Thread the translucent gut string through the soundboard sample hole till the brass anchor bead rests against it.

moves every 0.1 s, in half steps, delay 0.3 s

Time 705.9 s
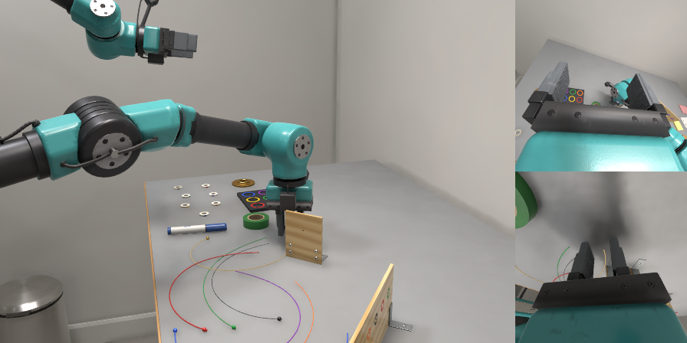C517 R515613505500600498599500484028 L463516554597515518521480404094

R504508493500498500500
R504508493
R504510493
R502510497
R501510498
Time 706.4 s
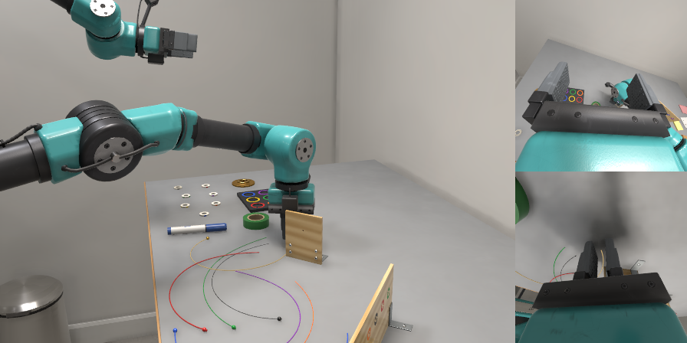C517 R516614504500600498599500484016 L463516554597515518521480404094

R501510498
R501512498
R500510500
R500510500
R500500500
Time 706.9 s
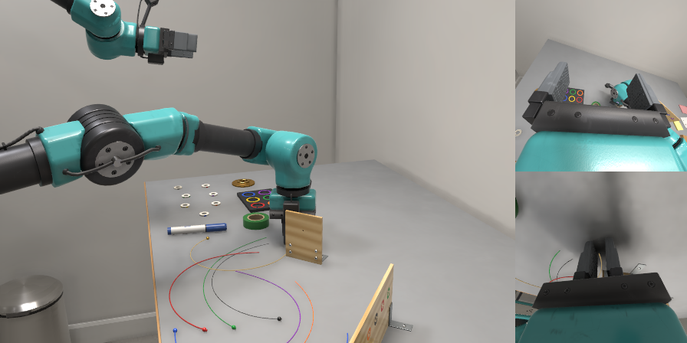C517 R517618503500600498599500484016 L463516554597515518521480404094

hold
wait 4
R500500500500500500483
hold
hold
hold
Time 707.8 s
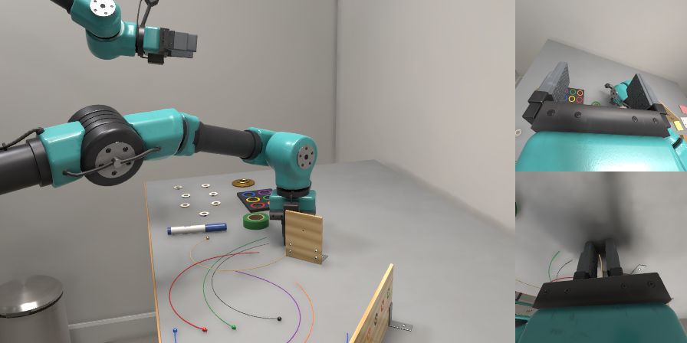C517 R517618503500600498599500484016 L463516554597515518521480404094

hold
hold
R501498510506498499500
R501492529515496498500
R498490548524494496500
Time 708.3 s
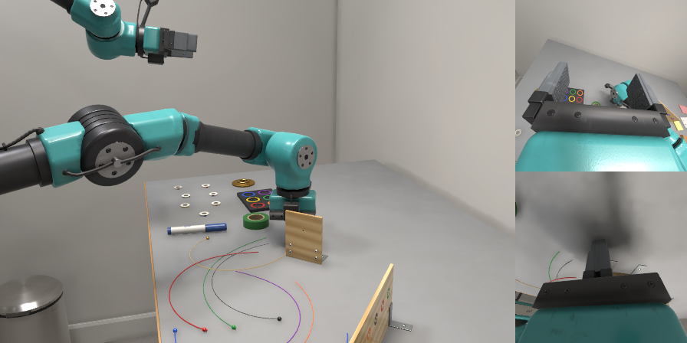C517 R517618503499600498599500484000 L463516554597515518521480404094

R493490560529490495500
R490494560530488498500
R488496554524488499500
R487498546520490498500
R490496534514492500500
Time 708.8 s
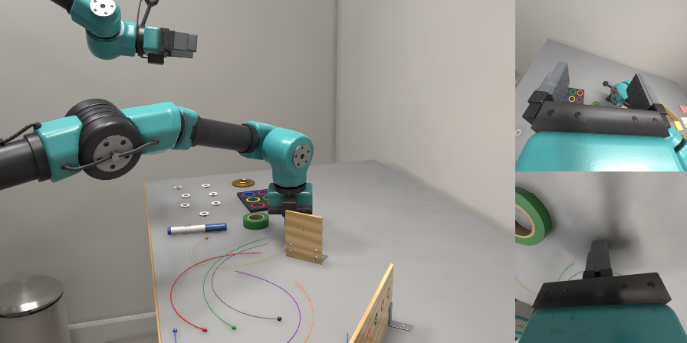C517 R516616514502599517600500491000 L463516554597515518521480404094

R494500517509496501521
R497502508504498500500
hold
hold
hold
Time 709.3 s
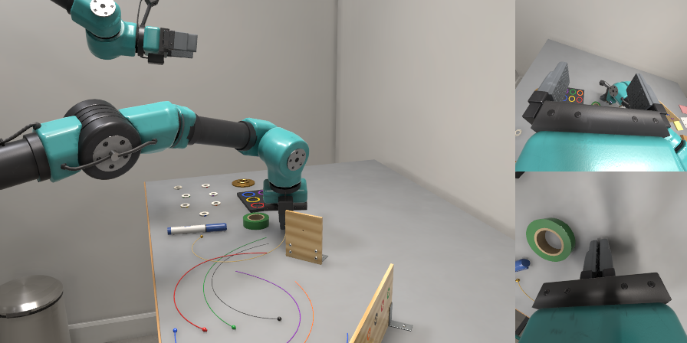C517 R513615523501595531600500498012 L463516554597515518521480404094

hold
R501500487496502500500
R502498466486504500500
R505498451478504501500
R504500448476504501500
R504500453478506501500
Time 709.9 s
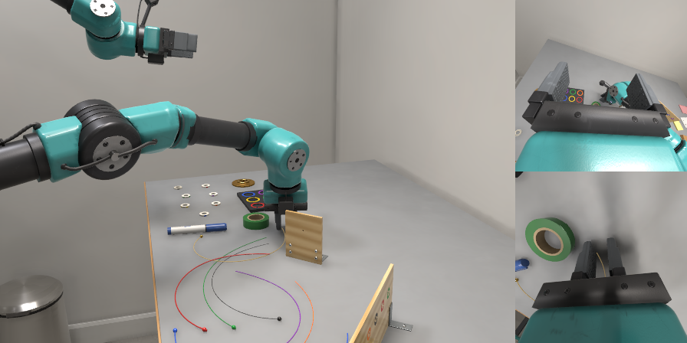C517 R513615522501595530600500498021 L463516554597515518521480404094

R502500466483504501500
R501500479490502501500
R500500493496500500500
R499498497
hold
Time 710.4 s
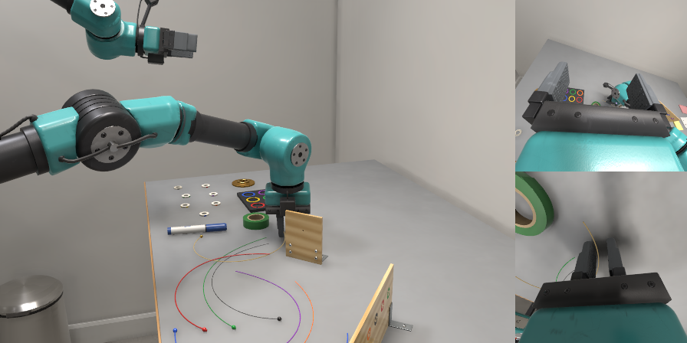C517 R515615509501599510600500493021 L463516554597515518521480404094

hold
R497502501500502500495
R494504501500504500500
R492504502500506500500
R490504501500506500500
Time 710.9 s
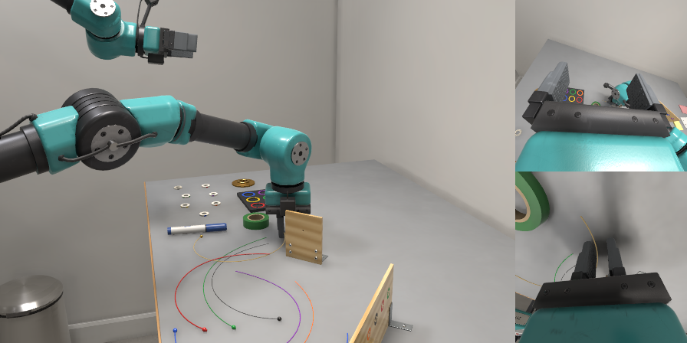C517 R514615509501600509600500493021 L463516554597515518521480404094

R493508500
R497510501
R500510500
R500510500
R500500500
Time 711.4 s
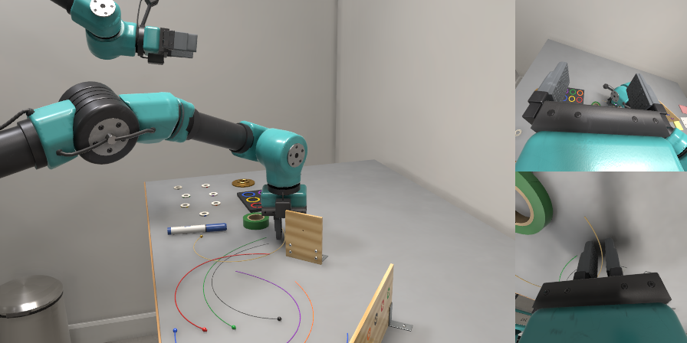C517 R512617509501600509599500489016 L463516554597515518521480404094

hold
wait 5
R500502500500500500484
hold
hold
hold
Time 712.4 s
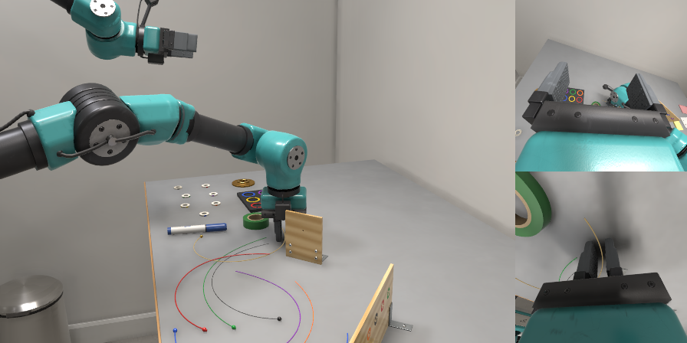C517 R512617509501600509599500489016 L463516554597515518521480404094

R501498498 L501502498502500501493
R500482496502504501500 L507512493508504505500
R501464491504508500500 L512524484516506512491
R501452487504512500500 L519536474524510518500
R498450485506512502500 L527546465533516523493
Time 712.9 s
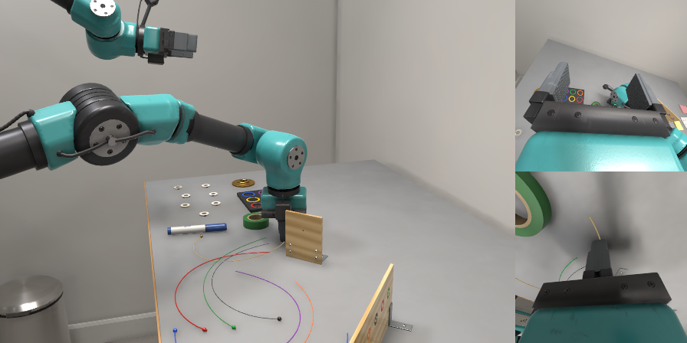C517 R512617509501600509599500489000 L463516553597515518521480404088

R492454479506512502500 L531552463534520524500
R488458471504512500500 L530554460536522525493
R480468464506514502500 L528556459537524523500
R476480459508516503500 L530556460537526521493
R474492455506516502500 L531558458535528520500
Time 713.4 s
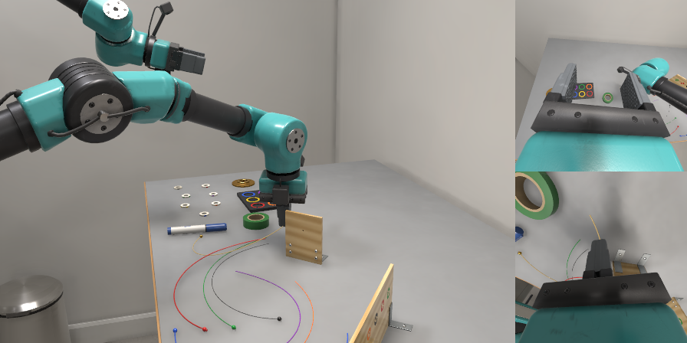C517 R512605505502599513598501479000 L469527546595528512510508401072

R469498455506514502500 L531558458533530519492
R468500456506512502500 L531556458534532517500
R470502457504510500500 L531556458534534514493
R471502456504512500500 L531556458530536512500
R472502454506512502500 L531554458529536511493
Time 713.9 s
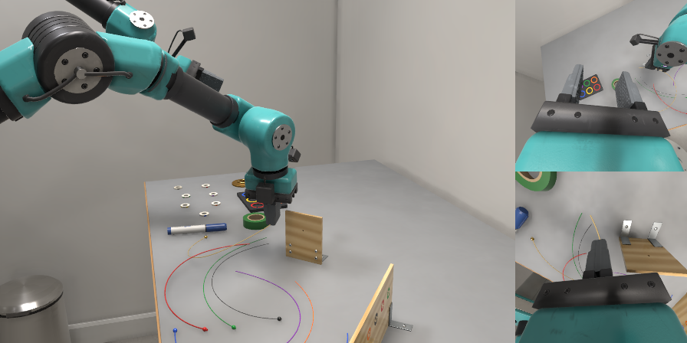C517 R505601494503598519594504466000 L478543534590544501481541411049

R480502457506512502500 L526550462526534507500
R490502460505514503500 L523546467523530505500
R498502466503512502500 L521542471519526503493
R509504470504508500500 L522536473516524501500
R514502474504508500500 L520530475515524498500
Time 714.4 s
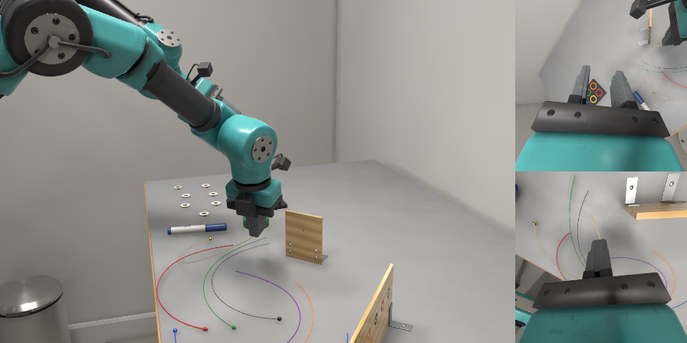C517 R497602481505597524589506456000 L486558523582555487450560438035

R519502474502508501500 L519532474514524497492
R529504476504510500500 L522540469515528495500
R540506478506512502500 L530548464519536493497
R544506483504512500500 L533552459520538491500
R543504492504510500500 L534552460519538488500
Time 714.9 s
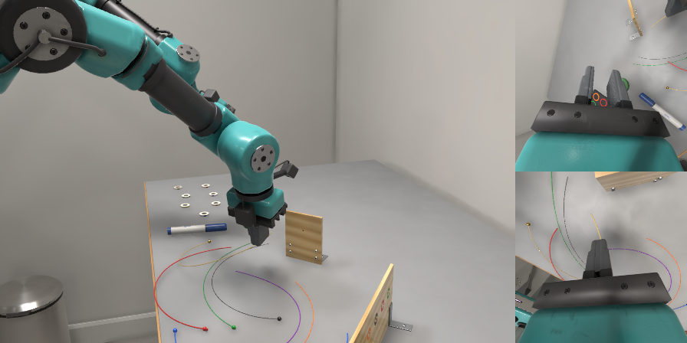C517 R499602473506596527585509448000 L492568515577560479437568462020

R535504501504508500500 L536552461518538486500
R525502506 L538550462518536483500
R511500505500502500500 L535542467516532482500
R504502500500502500500 L531538473515526484500
L528530478512520484500
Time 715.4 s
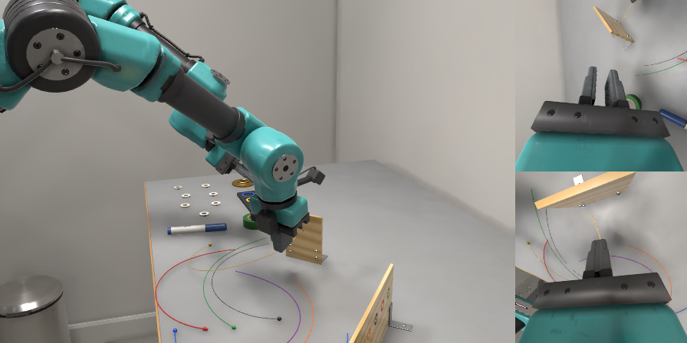C517 R511603470509595531579513440000 L502583503572557462438579502017

R500500500 L525526483510518485500
L517518487507512488500
L513512491505508492500
L508506495
L503502499501502498500
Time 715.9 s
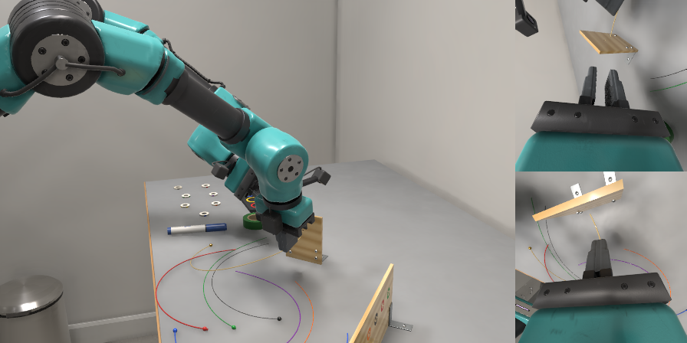C517 R512604470509595531578513439000 L509592497571552454452585523017

hold
hold
hold
hold
hold
L501498498
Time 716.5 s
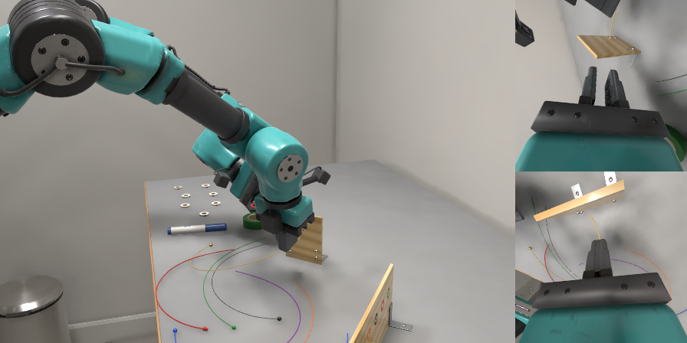C517 R512604470509595531578512439000 L511594496572551452457586527017

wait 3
R502496501500502500500
R503492502500504500500
R502490504500506500500
R501492503500506500500
R502494501500504500500
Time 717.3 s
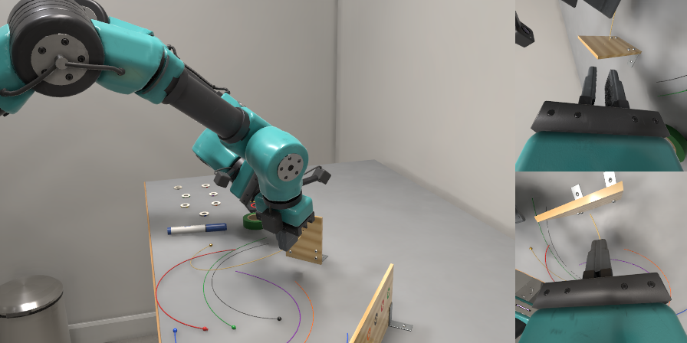C517 R512603470509595531578512438000 L511593496572551452457586527017

R502496501
hold
hold
hold
R501498503
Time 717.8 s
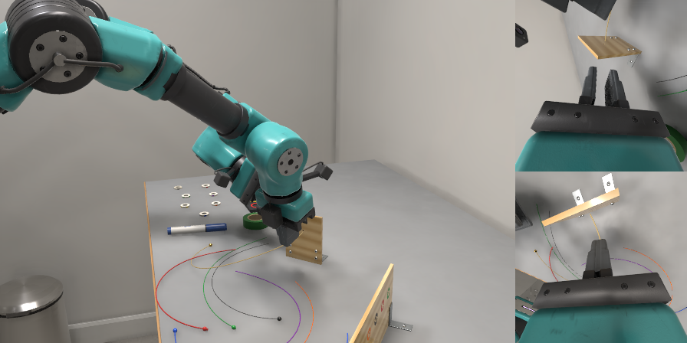C517 R513601471510595530575512435000 L511593496572551452457586527017

R501496503
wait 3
R502500501
R501500503
R501502503
R502500504
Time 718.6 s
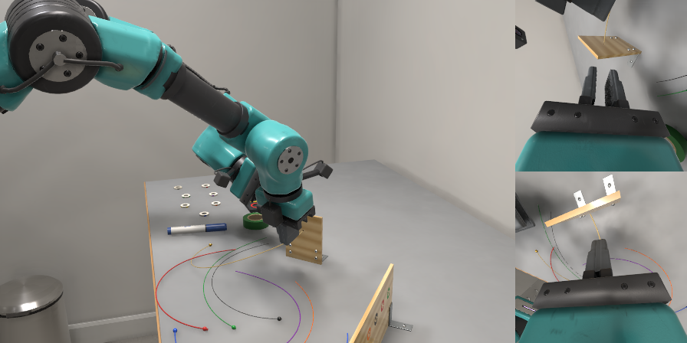C517 R513601471510595530575512435000 L511593496572551452457586527017

R502500504 L506504499496506500500
R502500504 L510508499492512502500
R504500505 L517514499489518503500
R503500507 L524516496489524503500
R505500510 L530522490486526503500
